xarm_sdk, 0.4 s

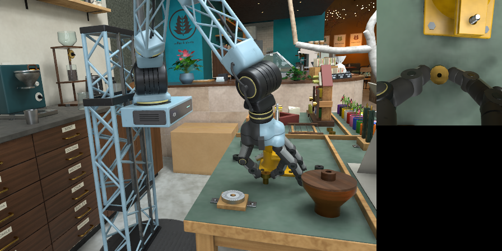R 534 -328 37, 6 30 -95, 100 -4 5, 21, tips 0 -23 175, 30 100 174, 0 21 177, -30 95 177. Camera 544 -1109 349, -28 94 -21, 96 27 -6
arm.set_servo_cartesian([534.0, -327.6, 36.6, 177.1, -17.7, 88.8])
arm.set_gripper_position(117)
arm.move_thumb(0.0, -23.3, 174.9)
arm.move_index(30.3, 100.0, 174.4)
arm.move_middle(0.0, 21.0, 177.4)
arm.move_ring(-30.3, 94.8, 176.5)

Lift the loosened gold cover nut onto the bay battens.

arm.set_servo_cartesian([534.0, -327.9, 37.5, 177.1, -17.7, 88.8])
arm.set_gripper_position(131)
arm.move_thumb(0.0, -25.4, 175.1)
arm.move_index(30.3, 101.5, 174.2)
arm.move_middle(0.0, 22.0, 177.4)
arm.move_ring(-30.3, 94.7, 176.6)
